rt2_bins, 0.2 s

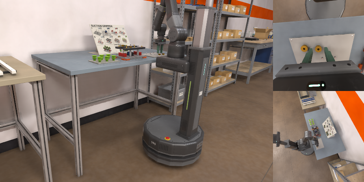R 327 -122 891, 0 0 -100, 0 100 0, 40. Base. Camera -880 1415 1153, 66 -68 -33, -70 -71 5

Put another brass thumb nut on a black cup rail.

0 129 128 119 128 128 128 162 128 128 128
